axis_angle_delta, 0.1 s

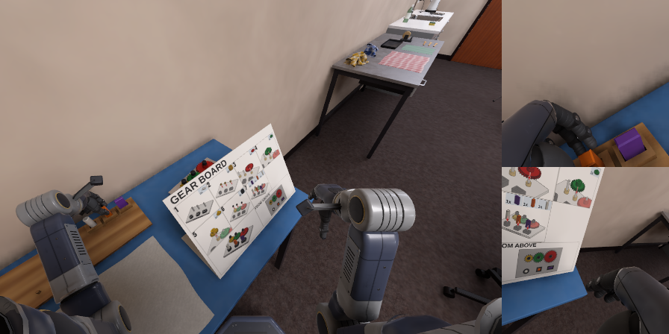R 387 -181 1010, 0 0 -100, 100 0 0, 96, tips 15 -12 123, 21 106 124, 4 106 125, -13 107 122, -28 104 102. L 468 511 899, 16 -14 -98, -68 -73 0, 20, tips 15 -30 125, 24 -65 125, 6 -64 126, -10 -40 66, -21 -39 59. Base. Head 0 46. Camera 113 1 1477, 70 0 -72, 0 -100 0

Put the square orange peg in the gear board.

right position: 0.0 0.0 0.0
left gripper: 0.0; thumb: 0.0 -0.5 0.0; index: 0.0 0.5 0.0; middle: 0.0 0.6 0.0; little: 0.0 0.0 0.0
base: 0.0 0.0 0.0
